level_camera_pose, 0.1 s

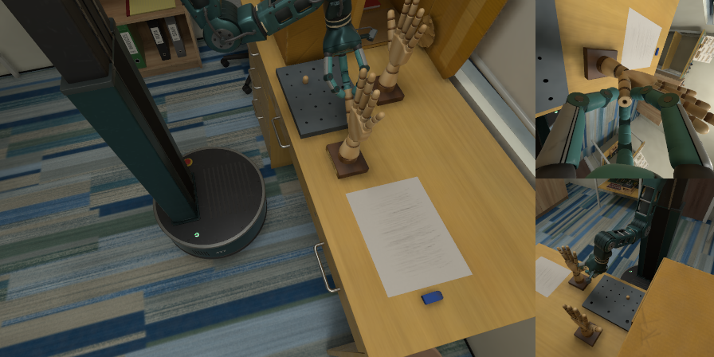R 184 565 563, 19 68 -71, -18 -68 -71, 20, tips 0 -19 152, 16 9 152, -15 9 153. Base. Camera 1512, -3 87 48, 100 3 0
R546641391519568429482432429020t500500500i500500500m500500500 B500500500

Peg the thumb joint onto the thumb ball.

R546640392519568429482432429033t500493500i506503500m493504500
